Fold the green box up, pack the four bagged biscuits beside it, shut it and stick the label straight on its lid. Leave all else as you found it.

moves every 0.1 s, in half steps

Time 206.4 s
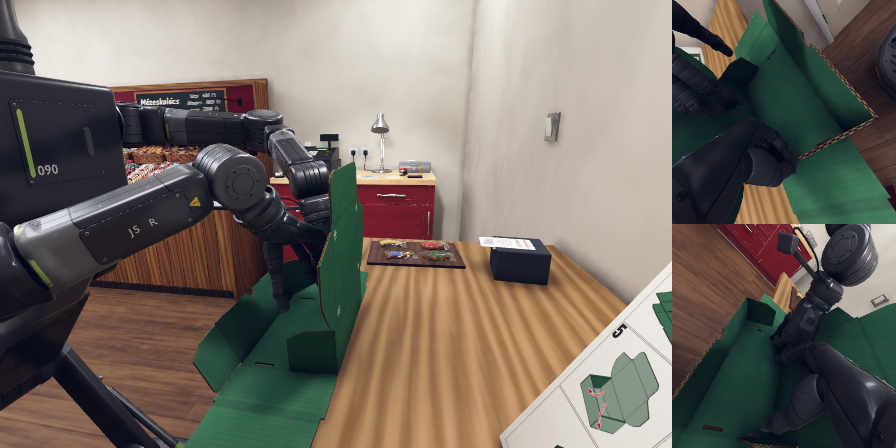C515 R483557379520598495543496590084t515497625i521597625m504596625r488597621l472597606e405531316 L496573415531590532500466594025t523458623i521446621m504391625r488406622l472429609e452495487

R427490487529548503500l500501500
R427492487532550502500
R428492489532550502500
R431502492528552497500
R435510497522552493500
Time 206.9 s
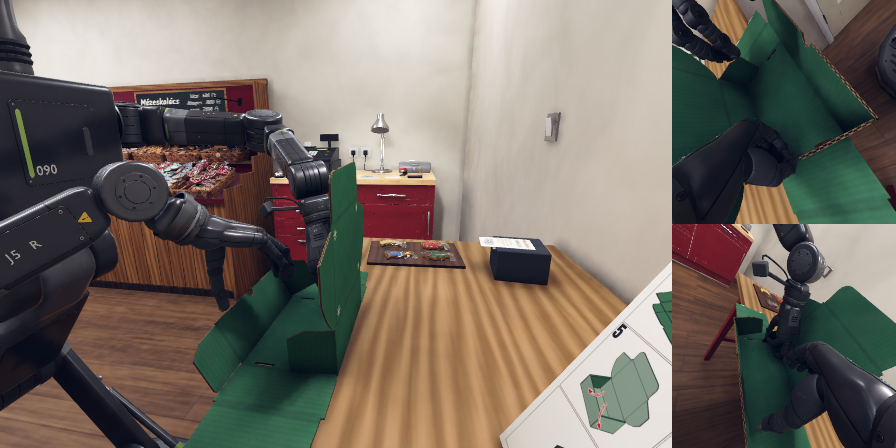C515 R464554376521597512576476561084t515497625i521597625m504596625r488597621l473596606e384540305 L496573415531589533500466594025t523458623i521446621m504391625r488406622l472429609e452495487

R436520503514554486500
R439526505509554482500
R440530508507554478500
R440530511507554478500
R442530507505554477500
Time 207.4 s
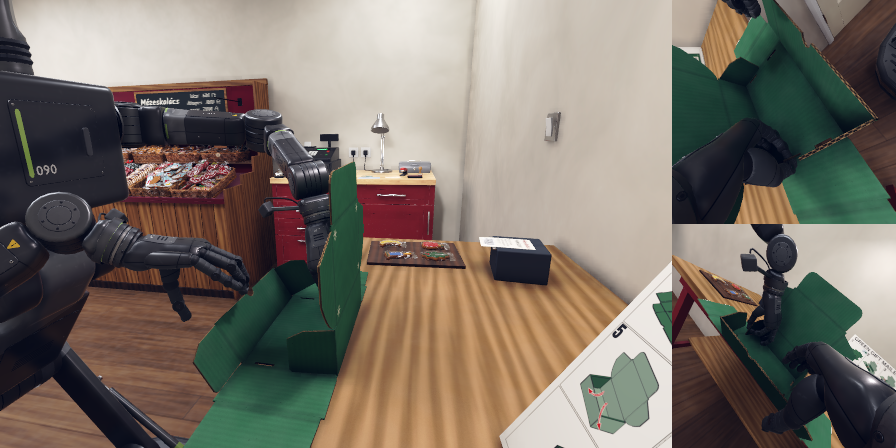C515 R449560377541591508589458520084t515497625i521597625m504596625r488597621l473596606e359556314 L496573415531589533500466594025t522458623i521446621m504391625r488406622l472429609e452495487

R447536501504552479500
R456556476502544479500
R464578450500532481500
R468592433498524482500e384474502
R472586434497520483500e406474505
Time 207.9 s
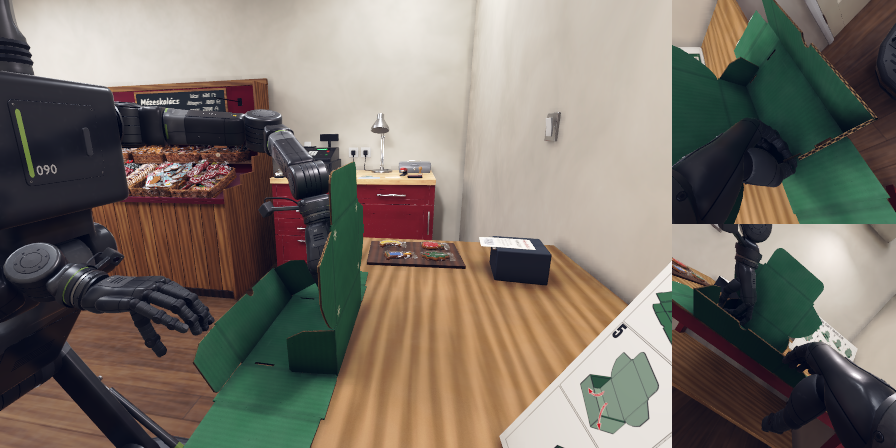C515 R438574368557582494581443489084t515497625i521597625m504596625r488597621l473596606e329561325 L496573416531589533500466594025t522458623i521446621m504391625r488406622l472429609e452495487

R483558457496514488500
R495526482
hold
hold
hold
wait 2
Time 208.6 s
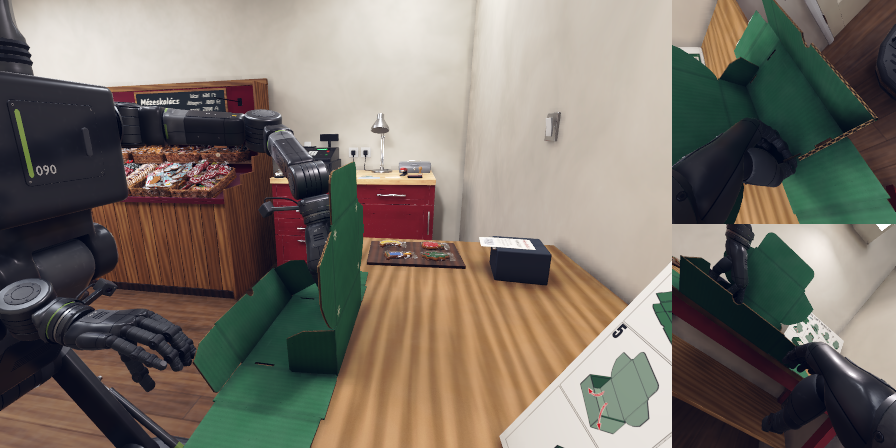C515 R435581363561579489577438485084t515497625i521597625m504596625r488597621l473596606e322559327 L496573415531589533500466594025t522458623i521446621m504391625r488406622l472429609e452495487

R507502500
R510504499
hold
hold
hold
